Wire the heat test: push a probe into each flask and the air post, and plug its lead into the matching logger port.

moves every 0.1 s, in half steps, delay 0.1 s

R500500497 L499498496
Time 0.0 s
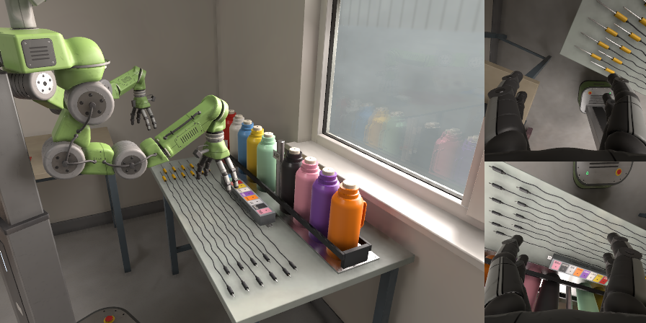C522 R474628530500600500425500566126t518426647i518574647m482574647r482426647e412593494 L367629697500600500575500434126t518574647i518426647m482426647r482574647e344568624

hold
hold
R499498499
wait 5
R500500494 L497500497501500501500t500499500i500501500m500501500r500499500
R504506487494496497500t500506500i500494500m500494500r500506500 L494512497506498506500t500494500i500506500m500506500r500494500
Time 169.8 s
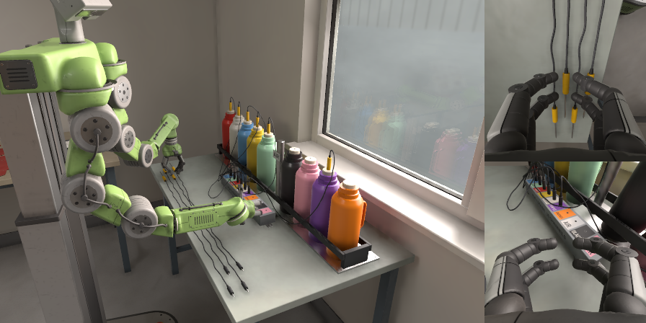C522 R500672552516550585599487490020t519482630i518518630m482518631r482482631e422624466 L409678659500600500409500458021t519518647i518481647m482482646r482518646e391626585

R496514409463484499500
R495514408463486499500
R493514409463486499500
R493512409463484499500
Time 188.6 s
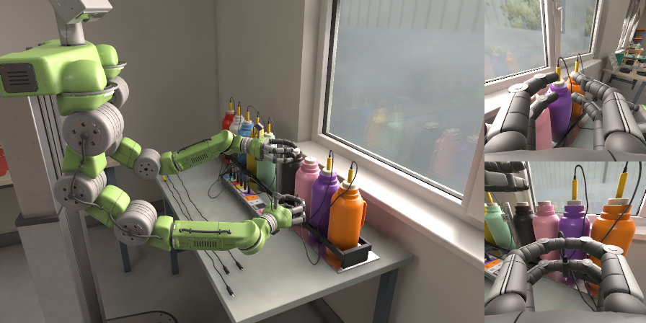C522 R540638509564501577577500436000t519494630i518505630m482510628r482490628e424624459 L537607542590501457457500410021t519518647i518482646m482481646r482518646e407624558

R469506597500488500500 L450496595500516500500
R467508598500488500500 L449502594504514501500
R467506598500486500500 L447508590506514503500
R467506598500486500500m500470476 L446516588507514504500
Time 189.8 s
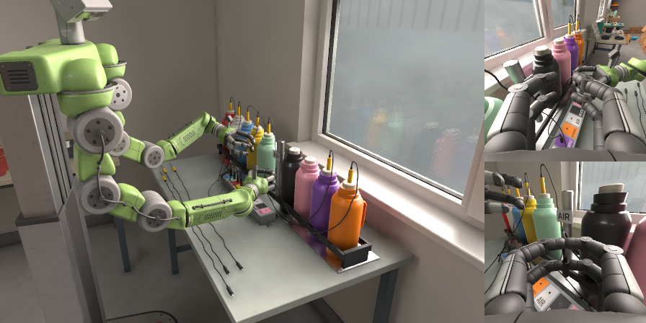C522 R519643574540502592592500460000t519494630i518505630m482510629r482490629e431624474 L501623594575526440436506423021t519518647i518482646m482481646r482518646e403622576

R465530570 L439550567520508514500
R465544550500494500500 L442550567520506514500
R471556525 L441548565520506514500
R480556508 L441546563520506514500
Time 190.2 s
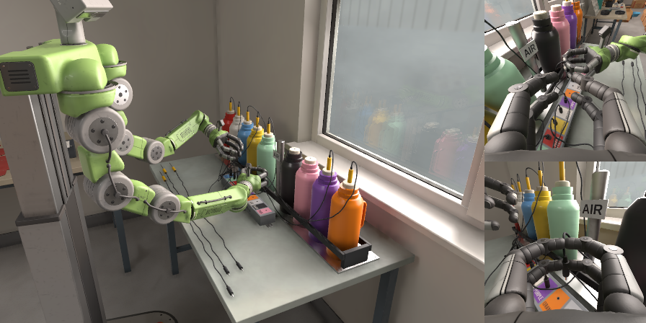C522 R511650590534502594594500466000t519494630i518505630m482510629r482490629e435625483 L488635609569542441432508427021t519518647i518482646m482481646r482518646e402620583

R486552500 L441548563518506516500
R490540498 L441548563519506517500
R493522498 L439546564521506516500
L437544564521508516500
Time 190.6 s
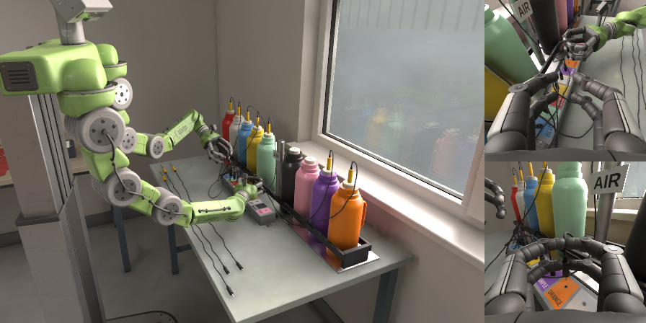C522 R508661592533502594594500467000t519494630i518505630m482510629r482490629e436627485 L475646623560557445428510431021t519518647i518482646m482481646r482518646e402618590

L434542564521508519500
L432538562521506519500
L431534561524506519500
L430532560524508519500
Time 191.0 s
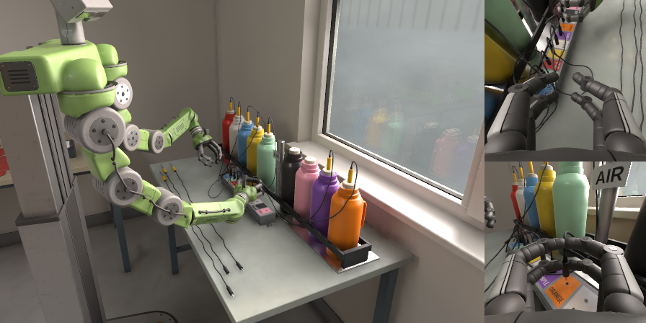C522 R508662592533502594594500467000t519494630i518505630m482510629r482490629e436627485 L461656638550571451423510437021t519518647i518482646m482481646r482518646e401615597

L430528560524508519500
L427526560525508520500
Re501498501 L424524559528508520500e491514517
L424524557527508519500
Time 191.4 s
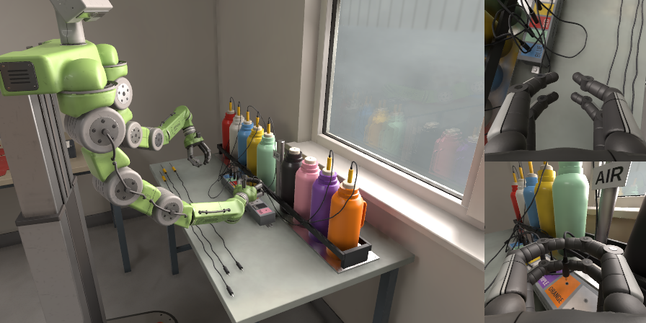C522 R508662592533502594594500467000t519494630i518505630m482510629r482490629e436627485 L445664651536585462418509443021t519518647i518482646m482481646r482518646e399615602

L424524557525506520500
L425524558526506522500
L425524558526508522500
L425524558525508520500
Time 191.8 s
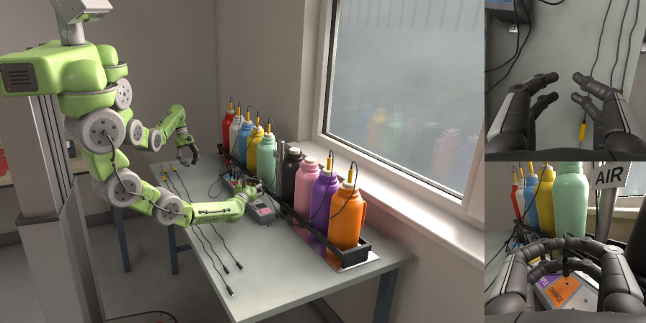C522 R508662592533502594594500467000t519494630i518505630m482510629r482490629e436627485 L428670665521595476414506449021t519518647i518482646m482481646r482518646e396618605

L424524559527508519500
L428524555527508519500
L441518546522506517500
L458512532517504512500
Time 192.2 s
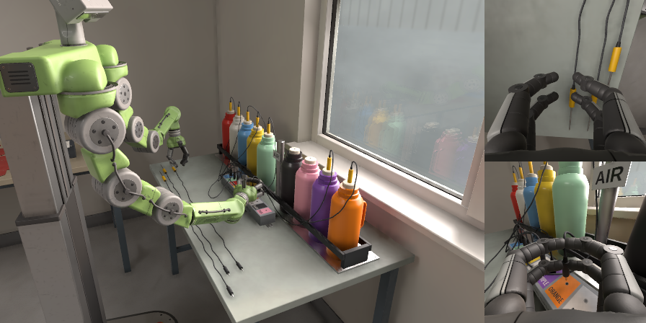C522 R508662592533502594594500467000t519494630i518505630m482510629r482490629e436627485 L411676678506600492410502456021t519518647i518482646m482481646r482518646e393620607

L479506515510502507500
L493500504
hold
hold
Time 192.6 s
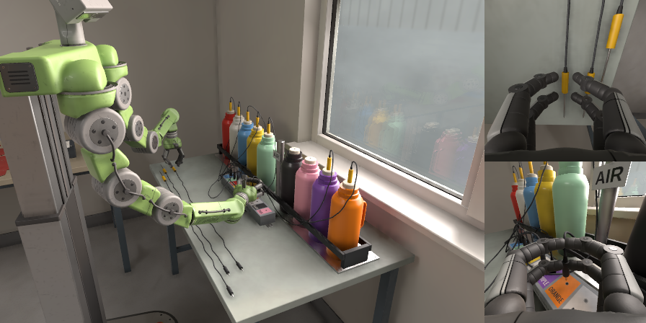C522 R508662592533502594594500467000t519494630i518505630m482510629r482490629e436627485 L405678683500600499409499458021t519518647i518482646m482481646r482518646e392620607

hold
hold
L501498496
R499498496 L503498494
hold
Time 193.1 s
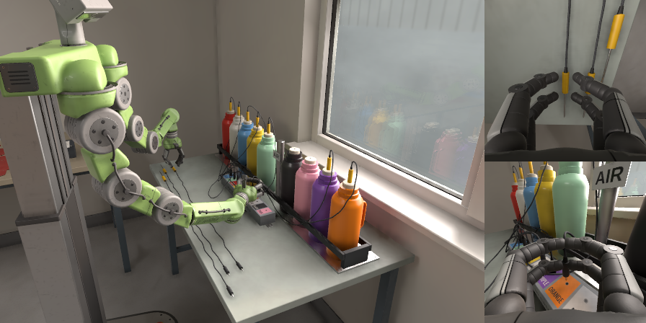C522 R508662592533502594594500467000t519494630i518505630m482510629r482490629e436627485 L406678683500600500410499457021t519518647i518482646m482481646r482518646e392620607

L500498497
hold
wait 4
R500506497
R500514497499500501500
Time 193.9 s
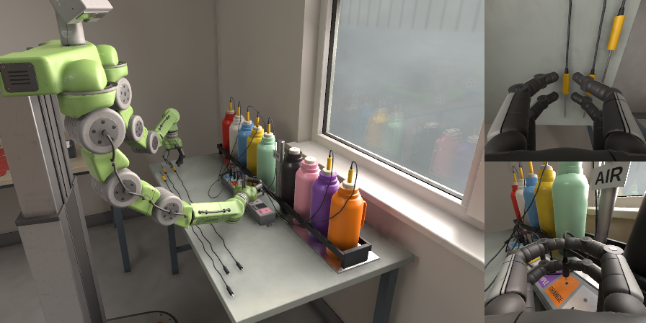C522 R508662592533502594594500467000t519494630i518505630m482510629r482490629e436627485 L406678682500600500410499457021t519518647i518482646m482481646r482518646e393620607

R499516496
R499514496
R499508496
Ri500469471
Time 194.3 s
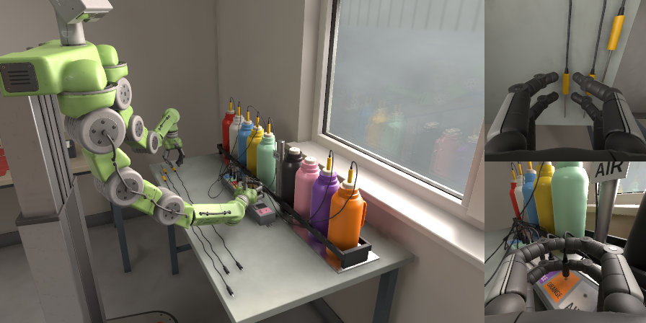C522 R508665591533502594594501467000t519494630i518505630m482510629r482490629e437627486 L406678682500600500410499457021t519518647i518482646m482481646r482518646e393620607

hold
hold
R496514496
R494524494
R493530493
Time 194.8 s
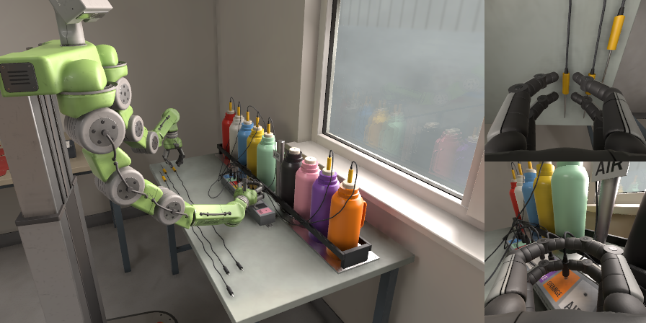C522 R508666591533502594594501467000t519494630i518505630m482510629r482490629e437627486 L406678682500600500410500457021t519518647i518482646m482481646r482518646e393620607

R492534491
R493534490
hold
hold
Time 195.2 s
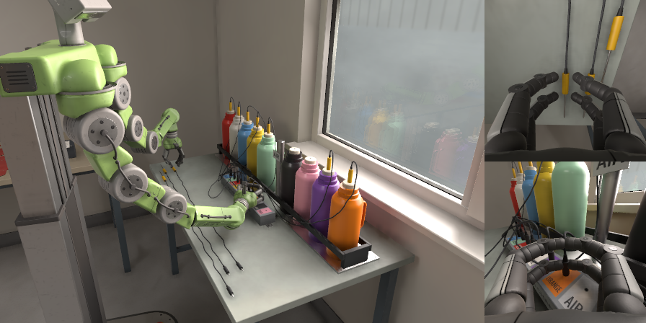C522 R508668591533501594594500467000t519494630i518505630m482510629r482490629e439627488 L406678682500600500410500457021t519518647i518482646m482481646r482518646e393620607

hold
R494514494
R496506496
R499500496
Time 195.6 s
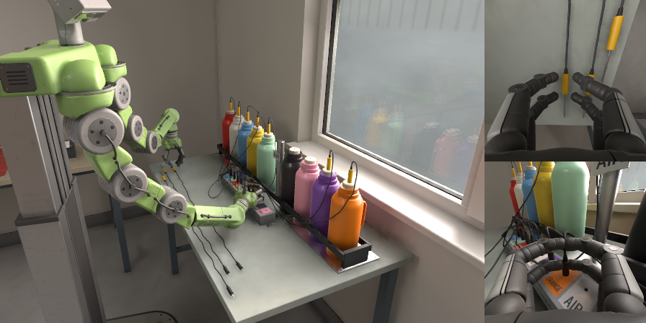C522 R508668591533502594594500467000t519494630i518505630m482510629r482490629e439627487 L406678682500600500410500457021t519518647i518482646m482481646r482518646e393620607

R497498497
R497498497
hold
hold
Rt500519484i500472475m500473478r500528478
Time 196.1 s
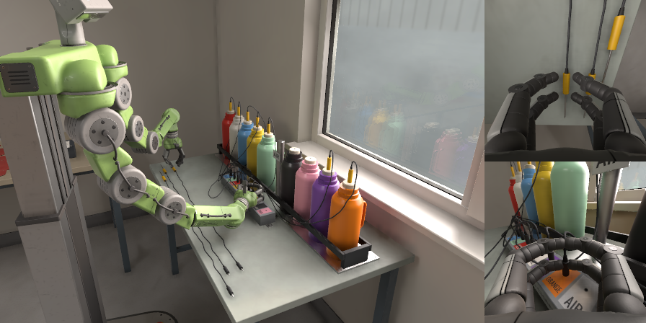C522 R508668591533503594594501467000t519494630i518505630m482510629r482490629e438628487 L406678682500600500410499457021t519518647i518482646m482481646r482518646e393621607

Rt500507492i500486488m500485490r500516490
Rt500494499i500505498m500501499r500499499
Rt500488500i500513500m500507501r500493501
R499498499t499488501i500514501m500508501r500491501
Rm500508501r500492502
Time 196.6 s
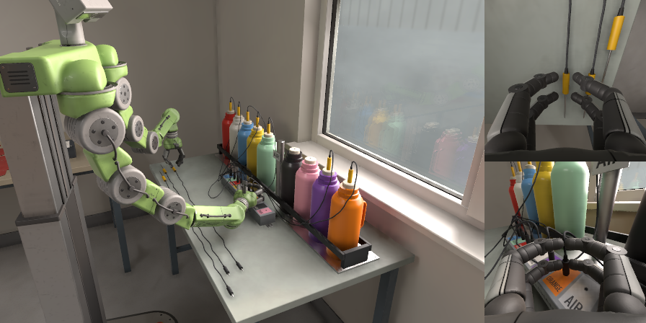C522 R508668591533503594594501467004t519489629i518509629m482513630r482488629e438628487 L406678682500600500410500457021t519518647i518482646m482481646r482518646e393620607

Rt500498501i500504501m500503501r500497501
hold
R496492487i500499500m500499500r500501500
R491482473t500501500m500499500
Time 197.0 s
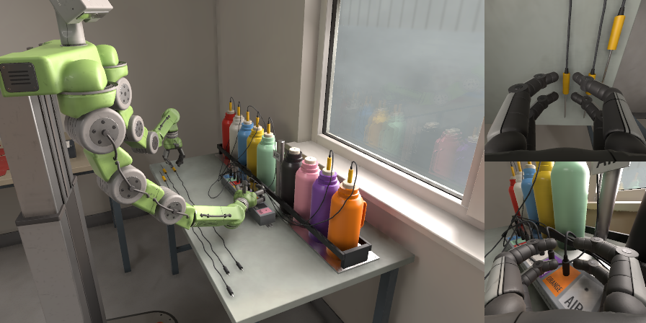C522 R508668591533503594594501467021t518481631i518519630m482519631r482481631e438628486 L406678682500600500410499457021t519518647i518482646m482481646r482518646e393620607

R484478457496498499500
R480480439487494498500
R480490433479490498500
R483502439473488498500
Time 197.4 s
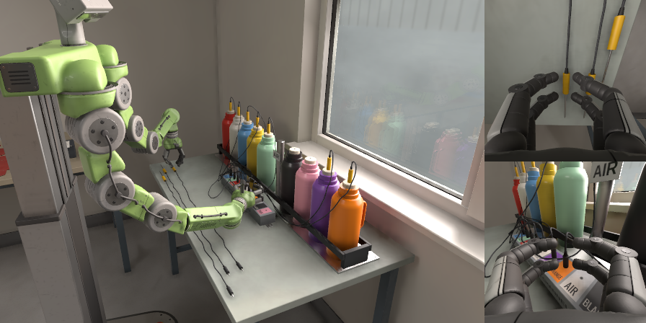C522 R505664583531507595595499469020t518482631i518518630m482518631r482482631e431629478 L406678682500600500410499457021t519518647i518482646m482481646r482518646e393620607

R485512445468486498500
R484518446465486498500
R484518446465486498500
R485518445466486499500
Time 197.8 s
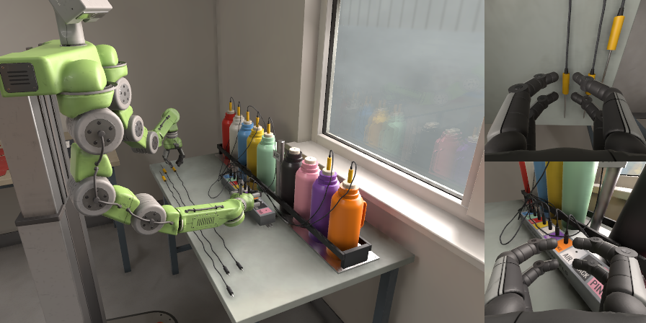C522 R502667570523528593597491479020t518482631i518518630m482518631r482482631e426625471 L406678682500600500410499457021t519518647i518482646m482481646r482518646e393620607

R487516443466486499500
R485516442465484498500
R485514442465484498500
R487514440463486499500e501474496
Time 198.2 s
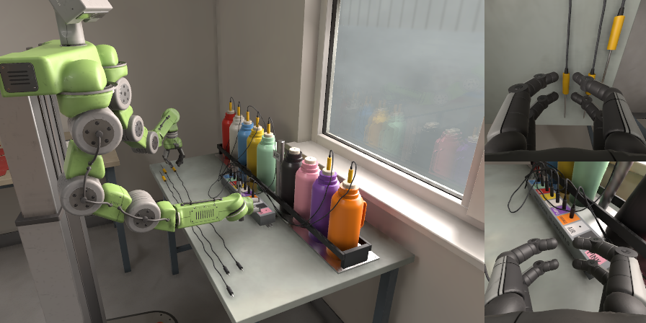C522 R498672558514551585599486492020t518482631i518518630m482518631r482482631e424621468 L406678682500600500410499457021t519518647i518482646m482481646r482518646e393620607

R488514439463486499500e503474497 Le500500500
R487514438465484498500
R486514433465484498500
R488508433465484498500
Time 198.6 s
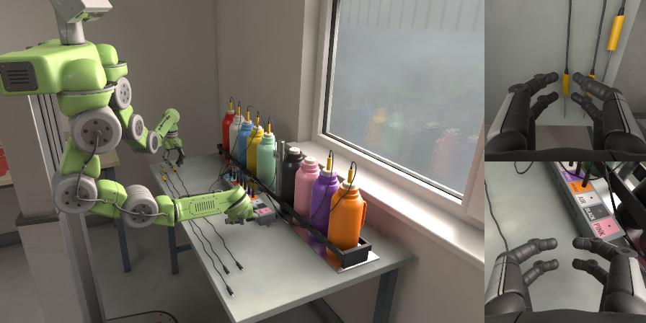C522 R496676544507572570599484506020t518482631i518518630m482518631r482482631e423616467 L406678682500600499410499457021t519518647i518482646m482481646r482518646e393621607

R489510430463484499500
R490508429463484499500
R490508426465486498500
R489508425465486498500
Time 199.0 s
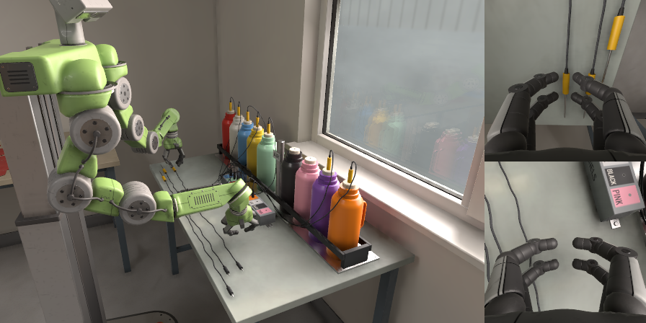C522 R494678529502587549597486521020t518482631i518518630m482518631r482482631e423613466 L406678682500600500410499457021t519518647i518482646m482481646r482518646e393620607

R489508425465484498500
R490508423465484501500
R490510423465484501500
R489510425465484498500
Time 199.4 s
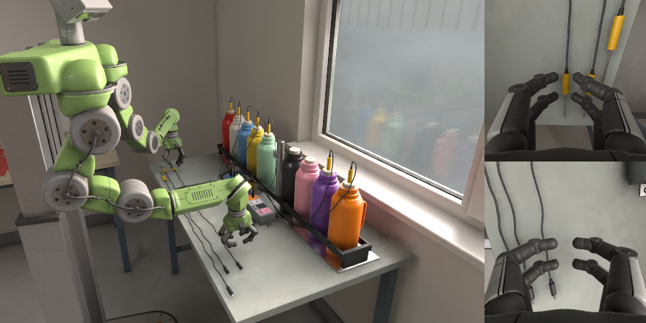C522 R492680512500597525594492533020t518482631i518518630m482518631r482482631e422611465 L406678682500600500410499457021t519518647i518482646m482481646r482518646e393620607

R490508435469486499500
R491504450477490500500
R495504469486494500500
R497502486492496500500
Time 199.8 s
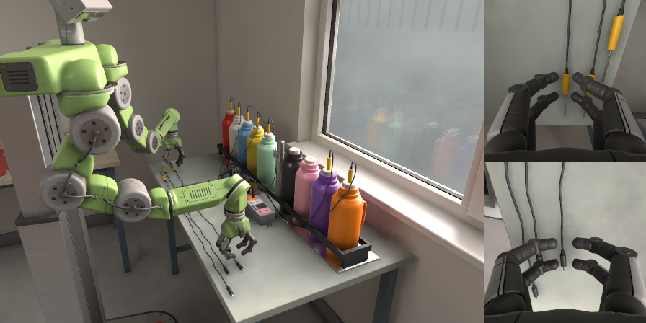C522 R490682497500600504590499543020t518482631i518518630m482518631r482482631e420611464 L406678682500600500410499457021t519518647i518482646m482481646r482518646e393620607

R500500497497498500500
hold
hold
hold
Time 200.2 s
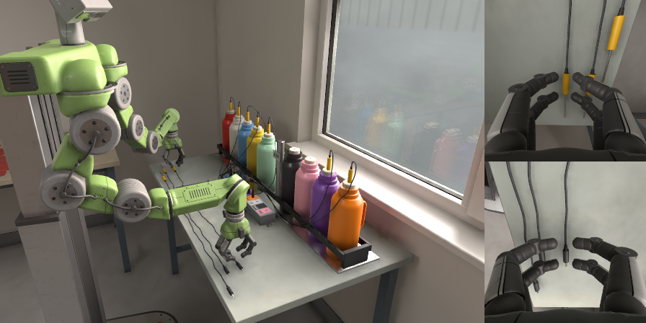C522 R490682496500600500590500544020t518482631i518518630m482518631r482482631e420611464 L406678682500600500410499457021t519518647i518482646m482481646r482518646e393620607

R500514500 L499510496501502499500
R500526500 L497522494
R500528500 L496526496
R500524500 L499522499
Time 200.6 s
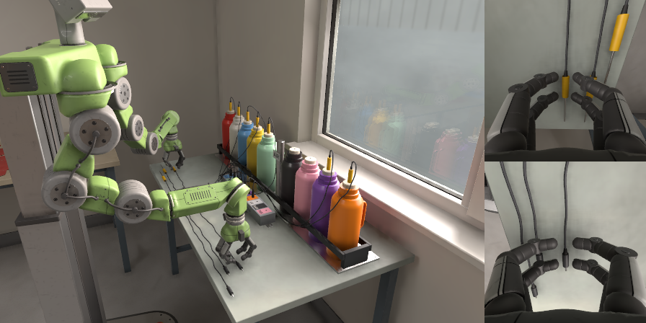C522 R490686496499600500590501544020t518482631i518518630m482518631r482482631e421612465 L406681682500600500409500458021t519518647i518482646m482481646r482518646e392621606

R499522499501500499500 L499520499
R499518499 L499516496
R499510499 L497508497
hold
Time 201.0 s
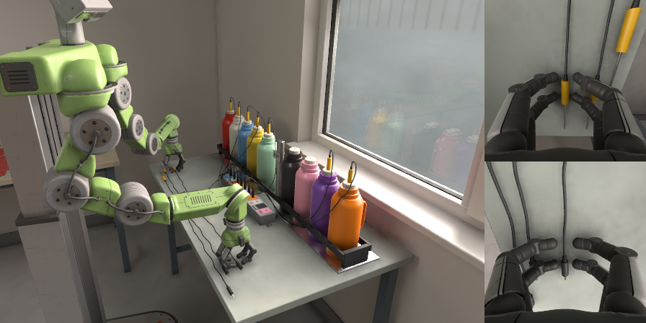C522 R491690496500600500590500544020t518482631i518518630m482518630r482482630e421613465 L406686682500600500409500458021t519518647i518482646m482481646r482518646e392622606

hold
Lr500501500
Rt500502500i500497500m500497500r500503500 Lt500497500i500502500m500502500r500498500
Rt500504500i500495500m500495500r500505500 Lt500495500i500504500m500504500r500496500
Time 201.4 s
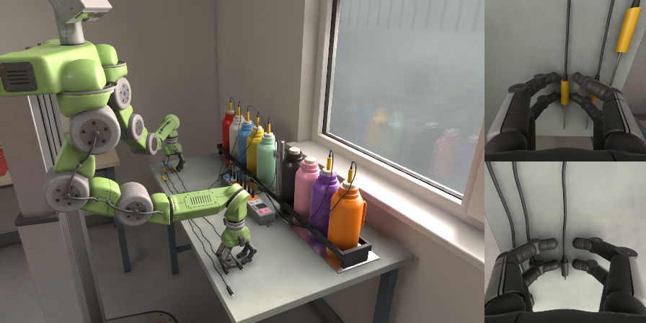C522 R491690496500600500590500544019t518482630i518518630m482518630r482482630e421614465 L405686682500600500409500458020t519518647i518482646m482481646r482518646e392622606

hold
Rt500504500i500495500m500495500r500504500 Lt500495500i500504500m500504500r500496500
Ri500495500m500496500r500504500 Lt500495500i500504500m500504500r500496500
Rt500503500m500496500r500502500 Lt500495500i500504500m500504500r500496500
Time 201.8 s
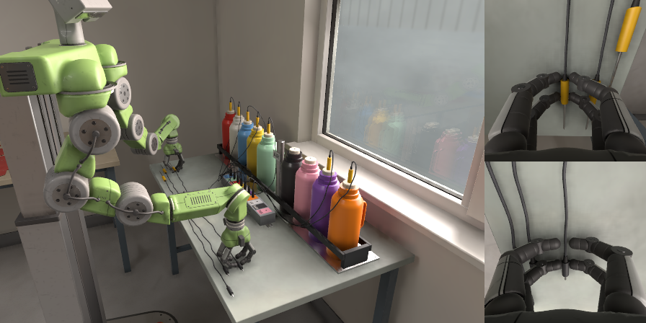C522 R491690496500600501590500544009t518487630i518512630m482513630r482487630e421614465 L405686682500600500409500458011t519512646i518486646m482485646r482514646e392622606

Rt500503500i500495500m500501500r500499500 Lt500495500i500504500m500499500r500501500
Rt500504500i500495500 Lt500495500i500504500m500499500r500501500
Rt500504500 Lt500499499i500501499m500502499r500498499
Rt500504500i500495500 Lt500496498i500506497m500508497r500492497
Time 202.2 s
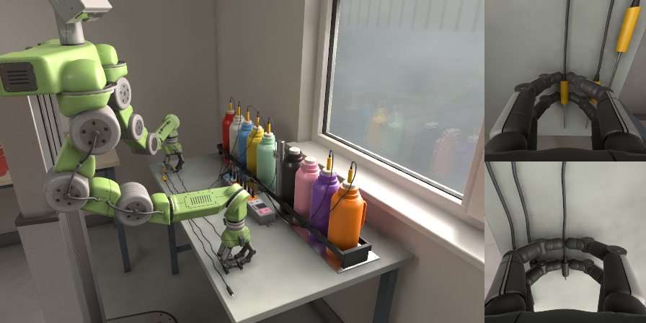C522 R491690496500600501590500544001t518491630i518507630m482513630r482486630e421614465 L405685682500600500409500458004t519508647i518489647m482485647r482514647e392622606

Rt500504500 Lt500494497i500510496m500512496r500488496
Rt500504500i500495500 Li500510496r500490496
Rt500504497i500493496m500493497r500507497 Lr500490496
Rt500512490i500480485m500480488r500520488
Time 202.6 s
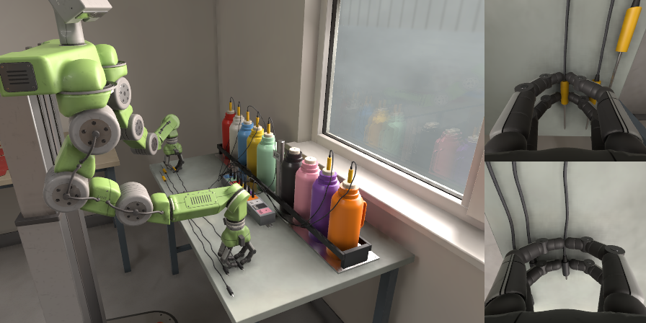C522 R491690496500600501590500544000t518492631i518507632m482513630r482486630e421613465 L405686682500600500409500458002t519508646i518490646m482487646r482512646e392622606

Rt500520483i500471473m500471478r500529478
Rt500521482i500469471m500471476r500529476
Rm500471476
Ri500470473r500529477
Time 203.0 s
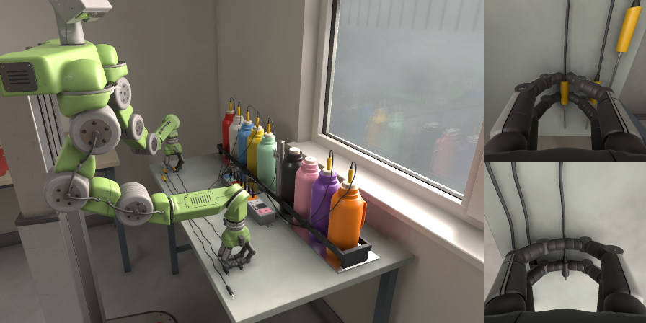C522 R491690496500600501590500544000t518494629i518504629m482510629r482489628e421614465 L405686682500600500409500458002t519508646i518490646m482487646r482512646e392622606

hold
hold
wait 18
R499480499 L500480497
R501460501 L503458494499500499500
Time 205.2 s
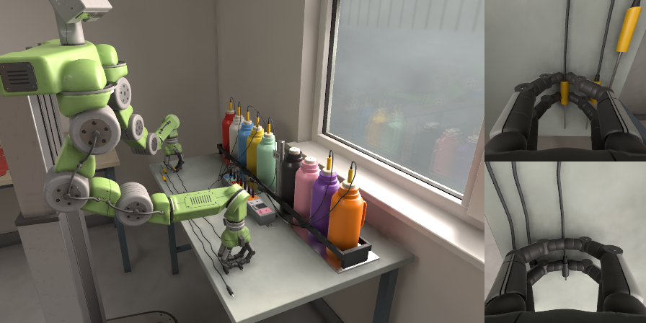C522 R490690496500600500590500544000t518494629i518504629m482510629r482489629e421614465 L405685682500600500409500458002t519508646i518490646m482487646r482512646e392622606

R507446519511504500500 L519438485494498494500
R512444536524508502500 L537430472488494487500
R519454548531510503500 L556438460481492483500
R522470554534512503500 L569452453476492478500
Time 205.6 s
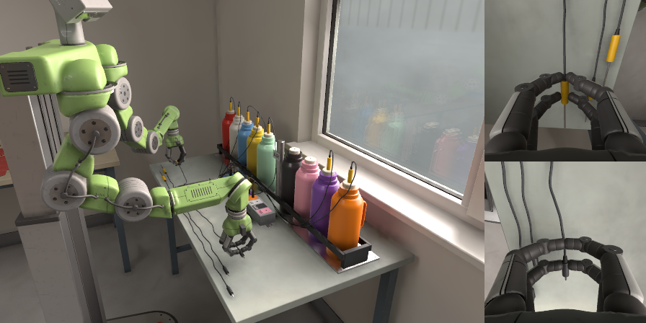C522 R493679502500599512591495541000t518494629i518504629m482510629r482489629e422610465 L411673678507600495411503455002t519508646i518490646m482487646r482512646e393620606

R522478557535512505500 L576462449472490477500
R522480557535512505500 L577464448471490475500
R520480556535512502500 L576464446471490475500
R520478553535512502500 L576464446474490475500
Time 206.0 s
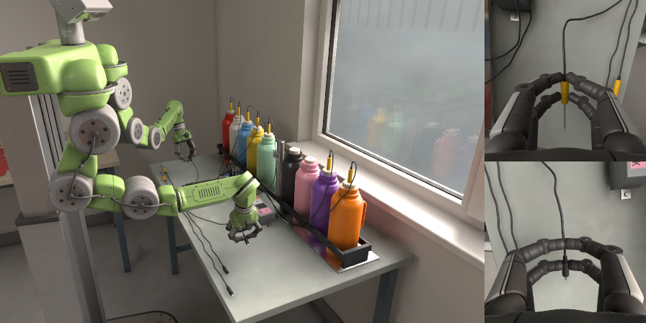C522 R498674516498593536595490530000t518494629i518504629m482510629r482489629e426609466 L428665667524594477415509448002t519508646i518490646m482487646r482512646e395616607

R522476548537512503500 L576462446474488475500
R523474544537512503500 L576460446472488474500e510488496
R526474539535512502500 L573458446471490475500e510492496
R528472534535512502500 L572454448472490477500
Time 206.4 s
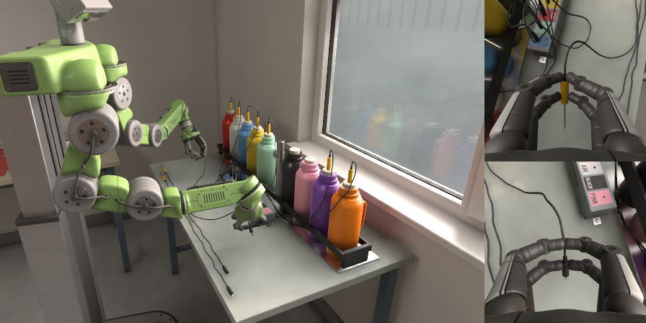C522 R503668527500581559597486518000t518494629i518504629m482510629r482489629e429610466 L445656656542583463421513439002t519508646i518490646m482487646r482512646e398612605

R529470527535512502500 L570448449474490475500
R531466520535512502500 L566442450475490477500
R532464516535512502500 L562438452475492477500
R534462512537512503500 L560434453476492478500
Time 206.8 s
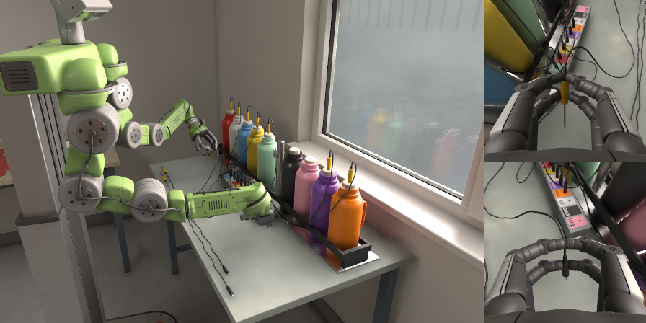C522 R510661534505563578599485506000t518494629i518504629m482510629r482489629e432611465 L461645645557567453428513432002t519508646i518490646m482487646r482512646e399610603

R537460506535512505500 L556432454476490478500
R538458502534512503500 L555428456478490480500
R540456498535512502500 L550426457478492480500
R541456494535512502500 L550426457478492480500
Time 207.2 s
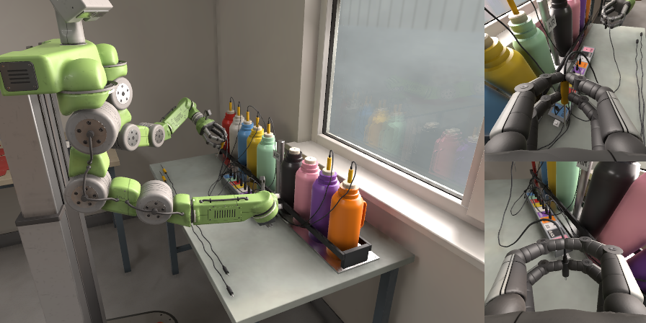C522 R518652536510541591599489494000t518494629i518504629m482510629r482489629e436612464 L474630636569549448435511425002t519508646i518490646m482487646r482512646e401610599

R541456491535512502500 L549426458479492481500
R540454492534512503500 L550426457479492481500
R540454492534512503500 L550426457478492480500
R538456494532512502500 L552426458479492478500
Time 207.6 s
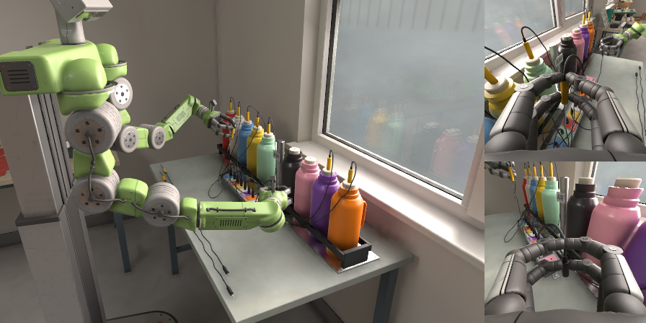C522 R528642535518517597598494483000t518494629i518504629m482510629r482489629e441613463 L485613627578531446441508420002t519508646i518490646m482487646r482512646e402610594

R531466495527510502500 L552428458481492480500
R523476495518508502500 L554430459482490481500
R510486496510504502500 L557438459483486483500
L560446459486484486500
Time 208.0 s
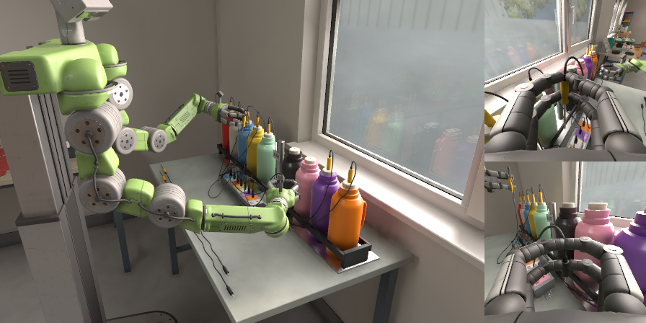C522 R534635534524501597597500476000t518494629i518504629m482510629r482489629e445614463 L498598619585512448448504415002t519508646i518490646m482487646r482512646e405611589

L567456460489482488500
L571468462493480490500
L574480465496478493500
L576490466499476496500
